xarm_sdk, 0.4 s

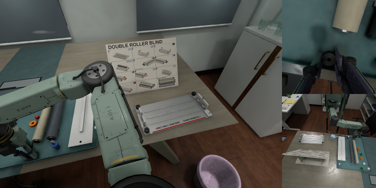R 445 472 779, 0 0 -100, 46 -89 0, 22. Base. Head 2 45. Camera 238 3 1346, 71 2 -70, 3 -100 0
arm.set_servo_cartesian([445.0, 471.6, 778.8, 179.8, -0.1, 27.5])
arm.set_gripper_position(152)
base.move(0.0, 0.0, 0.0)
head.move(1.8, 44.7)

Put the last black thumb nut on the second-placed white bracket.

arm.set_servo_cartesian([457.1, 432.2, 839.1, 180.0, 0.0, 28.2])
arm.set_gripper_position(0)
base.move(0.1, 0.0, 0.0)
head.move(1.9, 44.8)
